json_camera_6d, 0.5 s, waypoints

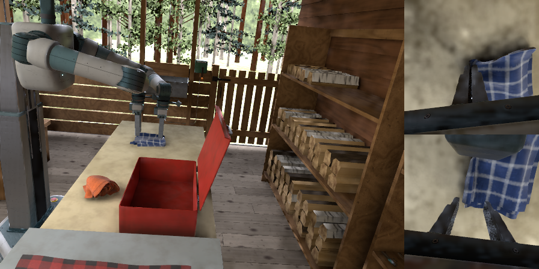R -350 -16 1615, -8 94 34, 8 34 -94, 53. L -230 6 1640, -12 94 33, 9 34 -94, 3. Base. Camera 1386, 9 -94 -33
{"right": {"position": [-0.350, -0.016, 1.615], "rotation": [0.994, 0.049, 0.101, 0.078, 0.343, -0.936], "gripper": 0.053}, "left": {"position": [-0.230, 0.006, 1.640], "rotation": [0.989, 0.082, 0.126, 0.091, 0.338, -0.937], "gripper": 0.003}, "base": [0.000, 0.000, 0.000]}

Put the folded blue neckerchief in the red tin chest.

{"right": {"position": [-0.367, -0.012, 1.624], "rotation": [0.992, 0.066, 0.107, 0.078, 0.347, -0.934], "gripper": 0.031}, "left": {"position": [-0.231, 0.007, 1.641], "rotation": [0.989, 0.081, 0.125, 0.090, 0.340, -0.936], "gripper": 0.000}, "base": [0.000, 0.000, 0.000]}
